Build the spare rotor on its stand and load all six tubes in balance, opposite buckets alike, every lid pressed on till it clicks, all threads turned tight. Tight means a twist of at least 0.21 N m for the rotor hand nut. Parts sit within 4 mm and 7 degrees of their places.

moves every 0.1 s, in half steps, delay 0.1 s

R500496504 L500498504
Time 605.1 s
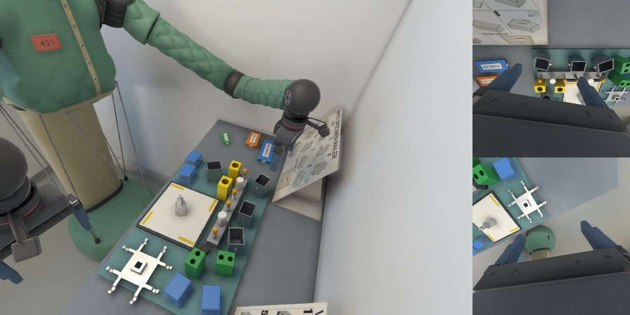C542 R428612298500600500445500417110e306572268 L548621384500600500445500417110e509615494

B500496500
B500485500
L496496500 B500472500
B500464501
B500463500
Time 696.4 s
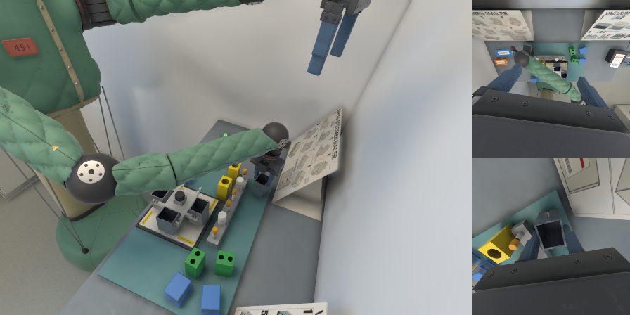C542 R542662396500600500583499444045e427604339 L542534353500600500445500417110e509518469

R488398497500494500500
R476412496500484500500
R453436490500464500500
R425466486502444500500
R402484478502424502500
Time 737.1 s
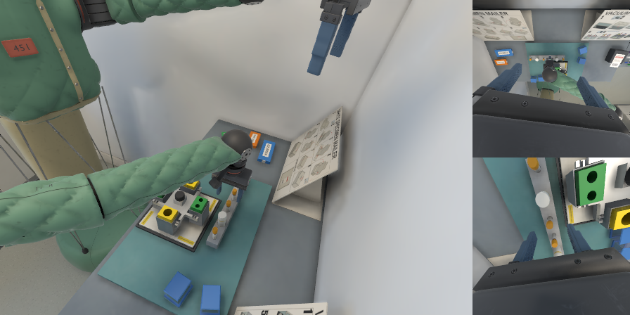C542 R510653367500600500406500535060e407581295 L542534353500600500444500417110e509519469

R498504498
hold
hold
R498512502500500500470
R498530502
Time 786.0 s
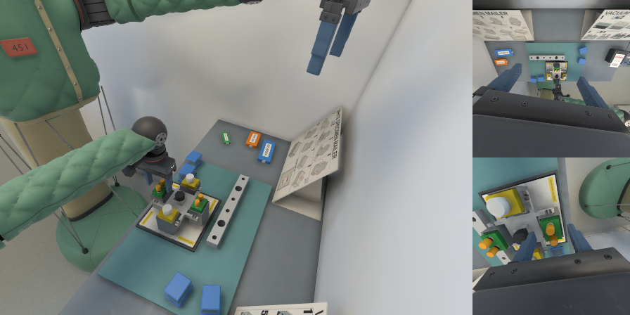C542 R454650373500600500406501534062e381585275 L542534353500600500445500417110e509519469

R545472608500496500500
R548490618500496500500
R545514608500496500500
R538536596500496500500
R525560566500496498500
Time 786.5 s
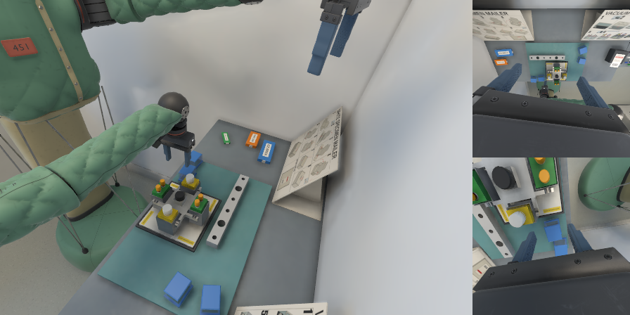C542 R465647398500600499405500531062e401587291 L543534353500600500444500417110e509519469

R513574541
R503564514
R500542504
R498518500
R498506500
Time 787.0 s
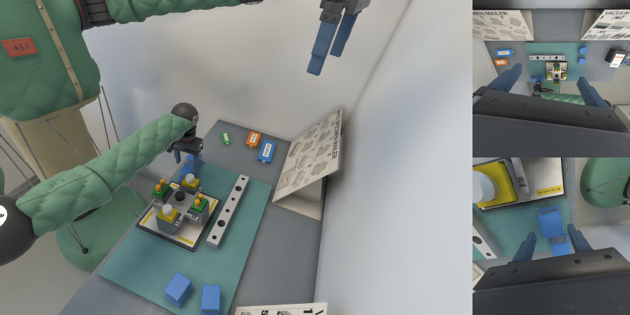C542 R469663408500600499404500530062e406596300 L542534353500600500444500417110e509519469

R498498500
hold
hold
hold
R496496498
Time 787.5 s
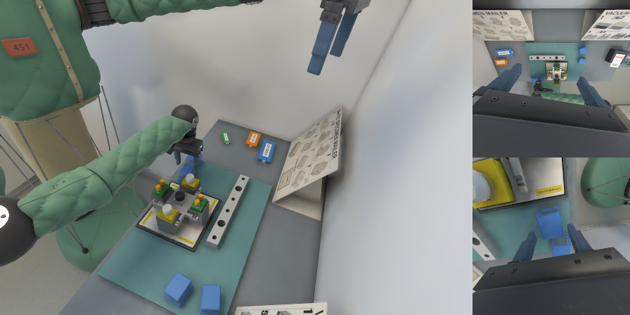C542 R469663408500600499404501530062e406596300 L542534353500600500445500417110e509519469

R496496498
hold
hold
R498518500
R498540500
R498550500
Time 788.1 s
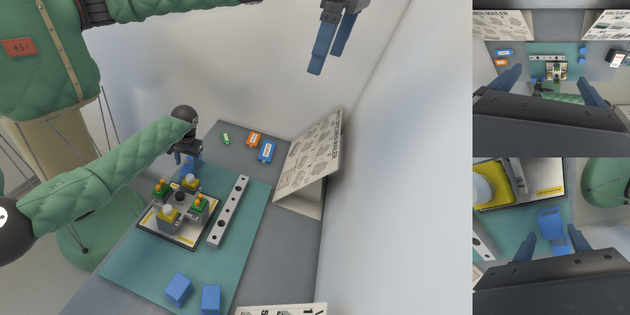C542 R469664408500600499404501530062e406597300 L542534353500600500445500417110e509519469

R498542500
R496526500
hold
hold
hold
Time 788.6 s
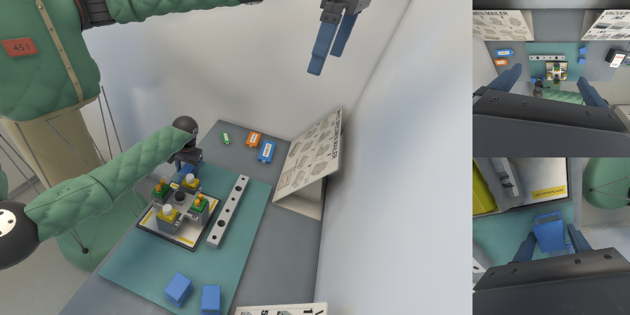C542 R469673408500600499404500530062e405601301 L542534353500600500444500417110e509519469

hold
R498498498500500500474
hold
R498496500
hold
hold
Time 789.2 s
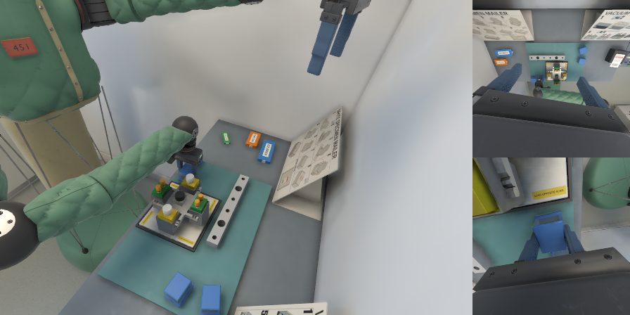C542 R469673408500600499404500530046e405601301 L542534353500600500445500417110e509519469

hold
R498496500
R498484500
R498466500
R496438500
R494412496
R490388481500502500500
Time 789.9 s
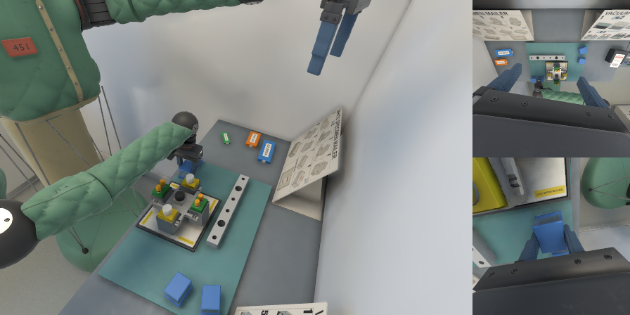C542 R469665408500600499404501530046e406596300 L542534353500600500445500417110e509519469

R481382460
R468390429500504500500
R456412404
R447440387500504502500
R447468389500504502500
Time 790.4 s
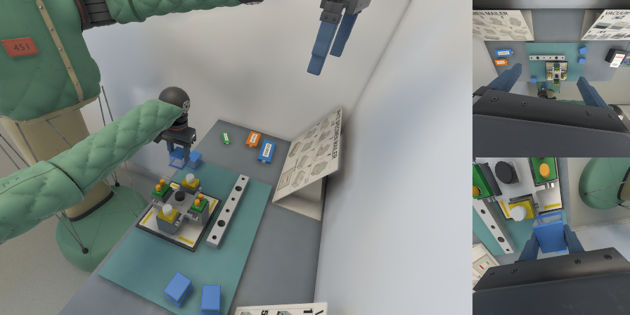C542 R462639392501600500405501532046e393582283 L542534353500600500444500417110e509519469

R456488402500506500500
R466496427500504500500
R478506456
R490512481e483500491
R496510496
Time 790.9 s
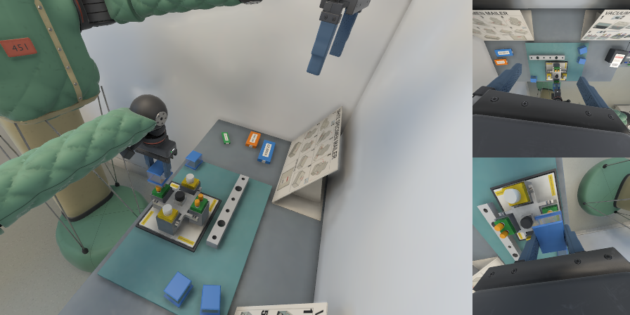C542 R454637373501600500406501535046e379580272 L542533353500600500445500417110e509519469

hold
hold
hold
hold
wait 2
R498498502
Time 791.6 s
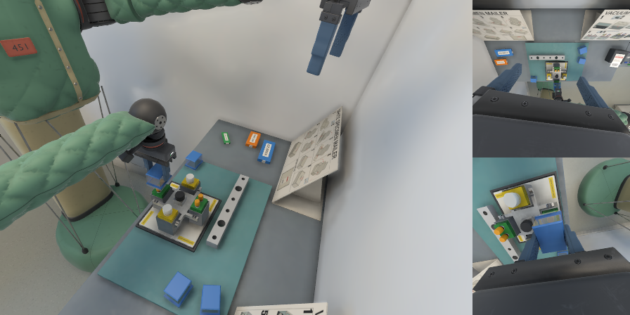C542 R454639372500600500406500535046e378580272 L542534353500600500445500417110e509519469

hold
R498498502
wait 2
R496506502
R496514502
R496516500
R498514500
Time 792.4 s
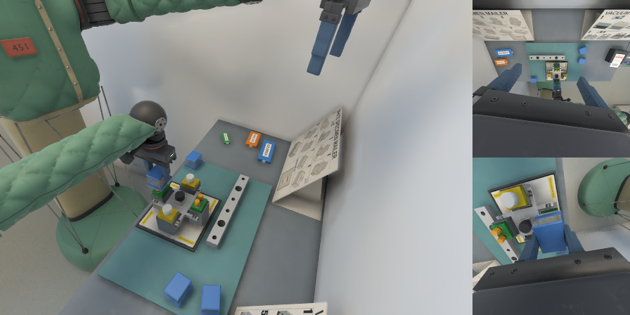C542 R453641372500600500406500535046e378581272 L542534353500600500445500417110e509519469

R498522500
R498532502
R496534502
R496528500
R498520500
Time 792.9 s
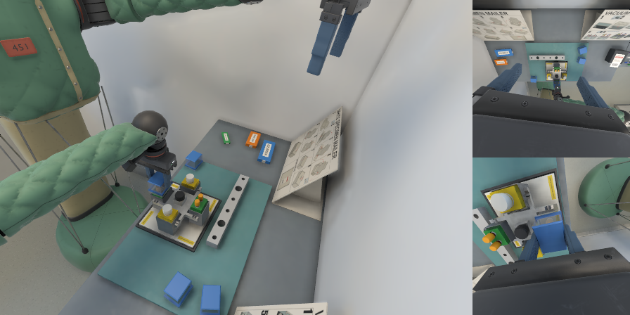C542 R453649372500600500406500535046e378585273 L542534353500600500445500417110e509519469

R498516500
R498512502
R498510500
hold
R498500500
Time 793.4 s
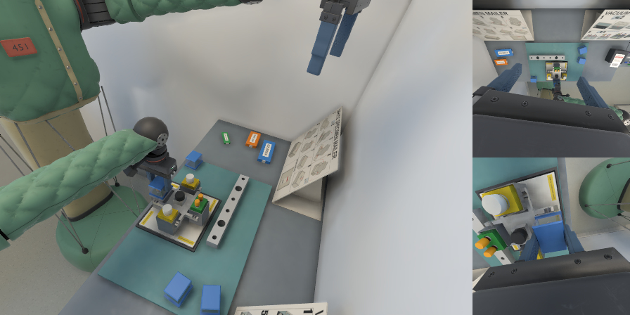C542 R453653372500600500406500535046e377587273 L542534353500600500445500417110e509519469

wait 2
R498506502
R498512502
R498514502
R498518500
hold
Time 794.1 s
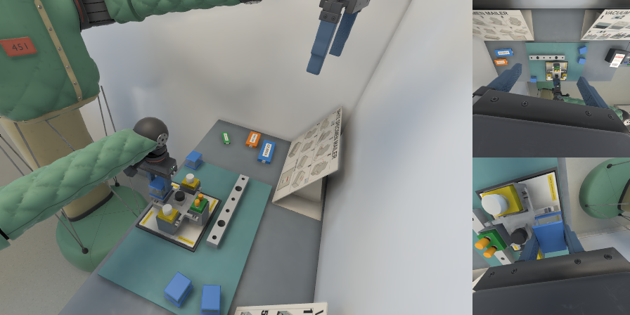C542 R453653372501600499406501535046e377587273 L542533353500600500444500417110e509519469

hold
hold
R498510502
R498504502
R498500502
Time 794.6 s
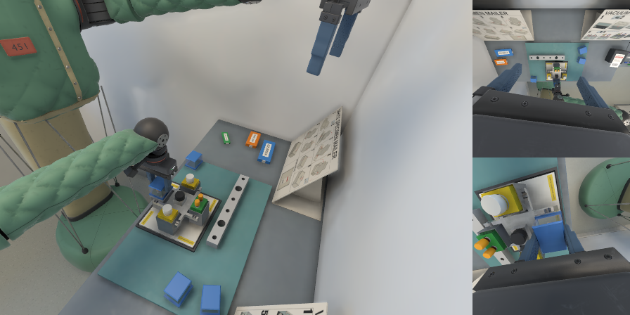C542 R453653372500600500406500535046e377587273 L542534353500600500445500417110e509519469

R498496502
hold
hold
R496496500500500500516
hold
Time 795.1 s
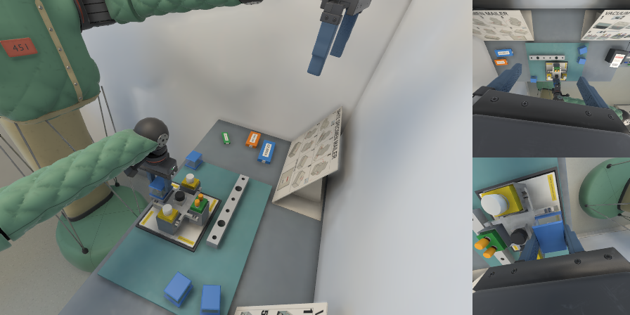C542 R454653372500600499406500535046e377587273 L542534353500600500445500417110e509519469

R498496500
hold
R498490502
R498478502
R499462506
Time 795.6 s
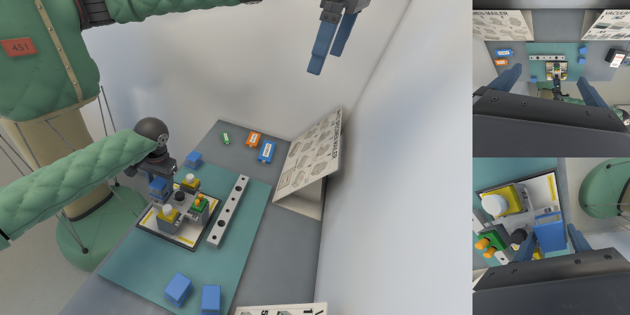C542 R453652372500600500406500535062e377586273 L542534353500600500445500417110e509519469

R503450512
R509454535
R519472562500502500500
R527490589500504500500
R535496609500506500500
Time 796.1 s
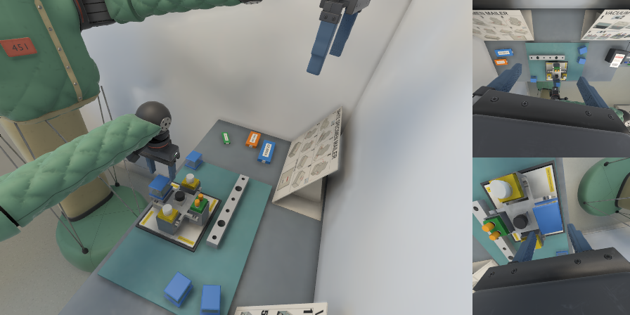C542 R456643381500600500407500536062e388585280 L542533353500600500445500417110e509519469

R540498620
R540500622500504498500
R538514622500506498500
R536534617502506498500
R533558605502504500500
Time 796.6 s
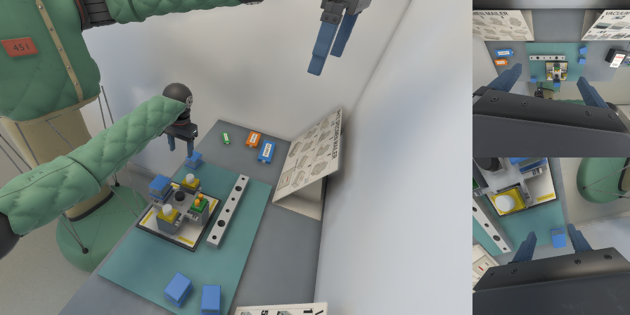C542 R467645411500600499408500540062e411591303 L542534353500600500444500417110e509519469

R527578587
R517576558500502498500
R507558531500502498500
R501530508
R498510500
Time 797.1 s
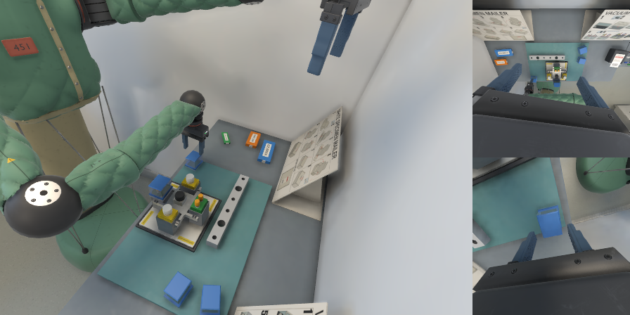C542 R472662428500600500409500542062e417600316 L542534353500600500444500417110e509518469

hold
hold
hold
R498508498
R496520496500502500500
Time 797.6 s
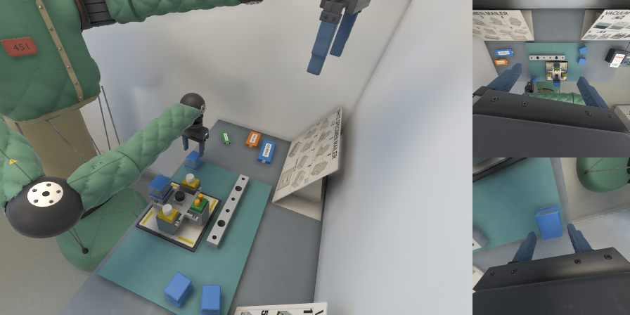C542 R472663428500600500409500542062e417600316 L542534353500600500445500417110e509519469

R497524494
R496524498
R498530500
R498538500
R498526500
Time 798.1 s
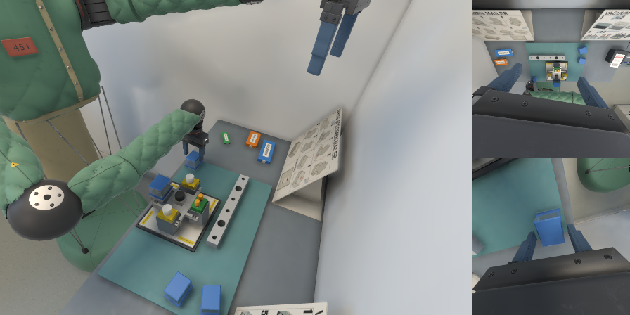C542 R472671428500600500410500543062e415604317 L542534353500600500445500417110e509519469

hold
hold
hold
hold
R498496500500500500474
hold
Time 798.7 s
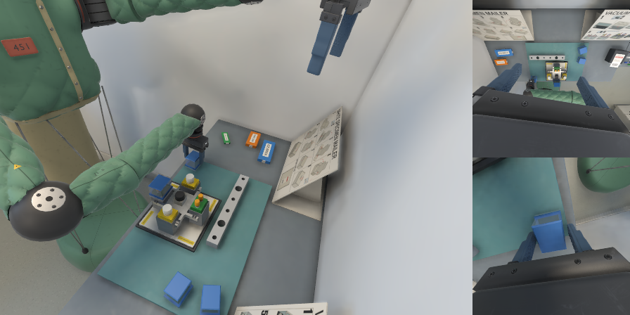C542 R472673428500600500410500543058e415605317 L542534353500600500444500417110e509519469

hold
R496498500
R496496500
R496484500
R498466498
R501436486
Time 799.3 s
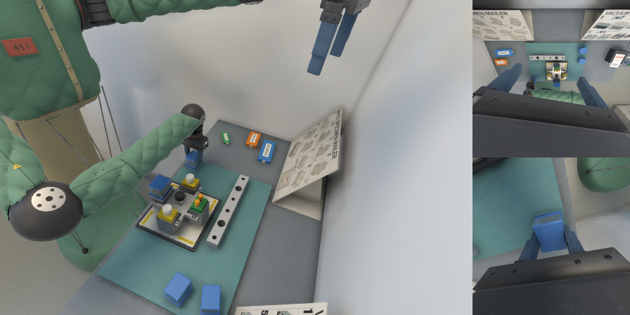C542 R472671428500600500410500543046e415603316 L542534353500600500445500417110e509519469

R504412470
R509392443500498500500
R515382419500496500500
R519390397500496500500
R519410387500496500500
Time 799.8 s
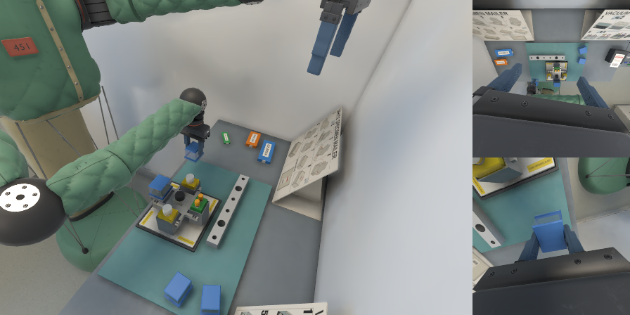C542 R475651417500600500409500542046e414592307 L542534353500600500444500417110e509519469

R519444387500494500500
R519468387500494500500
R519488387500496500500
R522494383500496500500
R522498385498496500500
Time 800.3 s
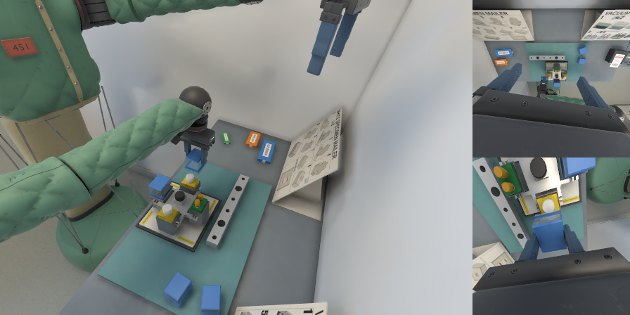C542 R481637385500600500407500537046e399580287 L542534353500600500445500417110e509519469

R519498389498496500500
R516498409500496500500
R512498427500496500500
R506504456
R502510480
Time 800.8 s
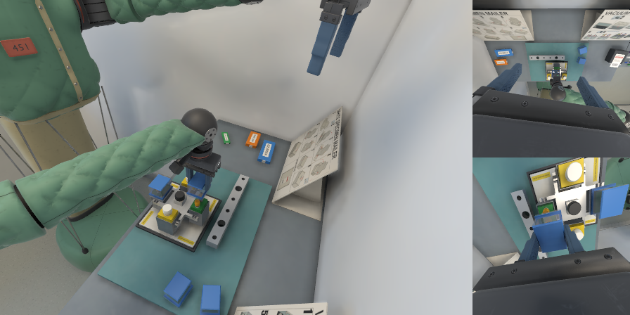C542 R486637361500600500406500534046e390578279 L542534353500600500445500417110e509519469

R498508496
R498502500
hold
hold
R496506502
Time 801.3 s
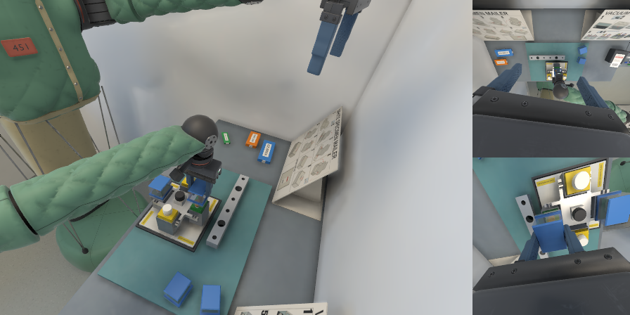C542 R487639360500600500406500534046e390578279 L542534353500600500444500417110e509519469

R494514503
R494516501
R496514500
R498520500
R498530500
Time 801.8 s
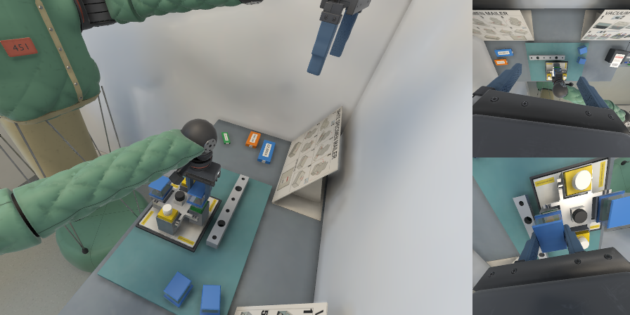C542 R486643360500600500406500534046e390580279 L542534353500600500444500417110e509519469

R498532500
R496528500
R496522500
R496518500
R498512500
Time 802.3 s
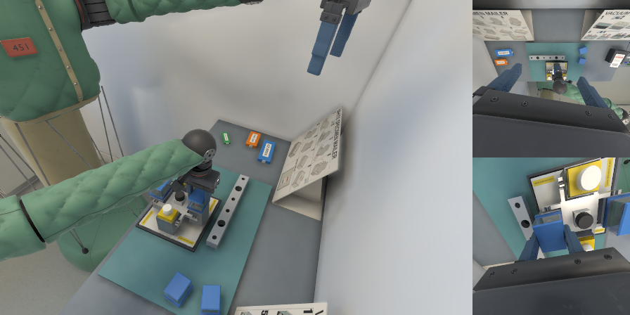C542 R486651360500600500406500534046e389584280 L542534353500600500445500417110e509519469

R498512500
R498506500
hold
hold
R496506500
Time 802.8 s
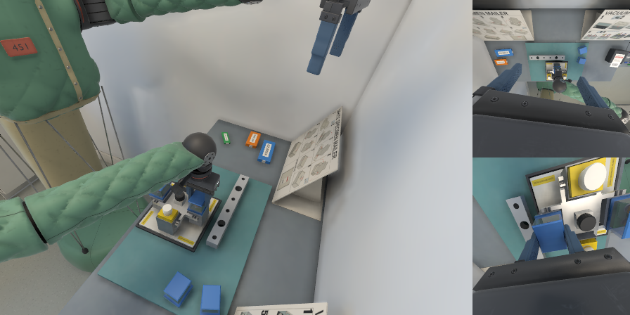C542 R486653360500600500406500534046e389585281 L542534353500600500445500417110e509519469

R496510500
R496512500
R496516500
R496516500
R496518500
hold
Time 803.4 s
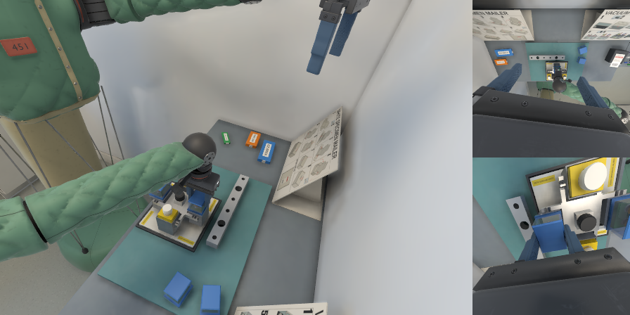C542 R486653360500600499406500534046e389585281 L542533353500600500445500417110e509519469

hold
R496512500
R496504500
R496500500
R496496500
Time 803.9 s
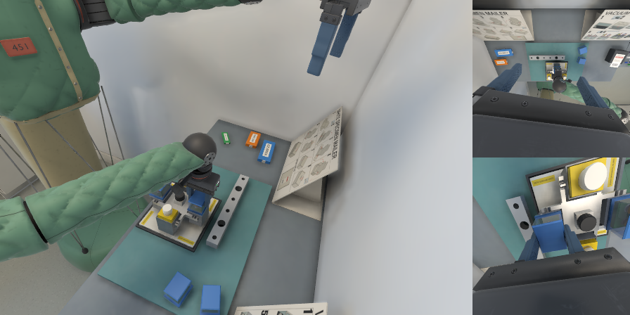C542 R486653360499600500406500534046e389585281 L543534353500600500445500417110e509519469

hold
hold
R496496500500500498516
hold
hold
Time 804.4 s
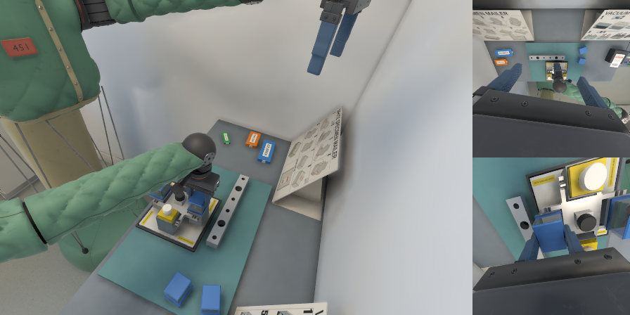C542 R486653360500600500406501534058e389585280 L542534353500600500444500417110e509519469

hold
R498490500
R498478500
R498462498
R499452494500498500500
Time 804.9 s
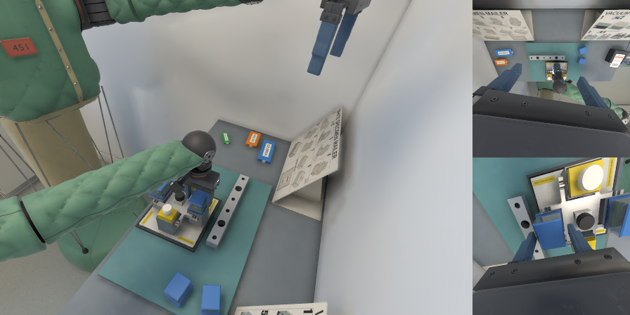C542 R486650360500600500406500534062e389584280 L542534353500600500445500417110e509519469

R502458476500496500500
R508476453500492500500
R514490425500488500500
R522496402500486500500
R523498390502484500500
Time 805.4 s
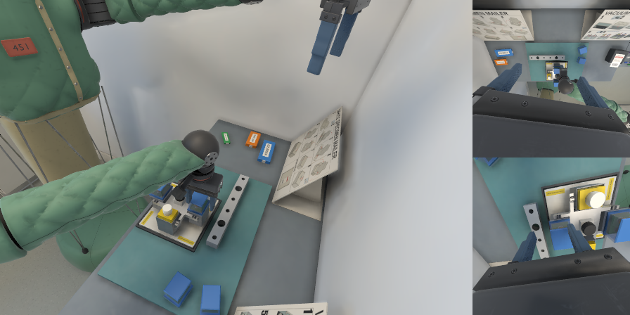C542 R490644346500600500403500526062e385579276 L542534353500600500445500417110e509519469

R524498382502482500500
R524498386500482498500
R526500386498482498500
R525512390500482500500
R525532388500482500500
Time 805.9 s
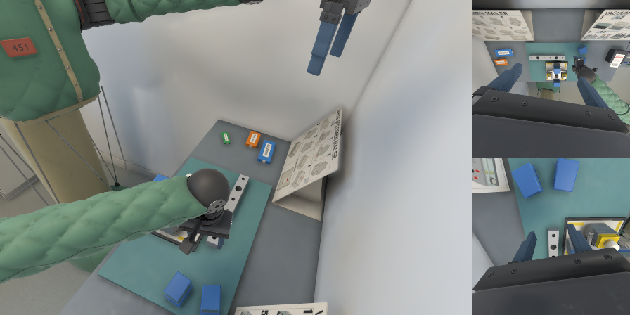C542 R496644319500600501401500512062e379576272 L542534353500600500445500417110e509519469

R520558399500484498500
R517578417498486498500
R511578445498490500500
R504554472
R501530490
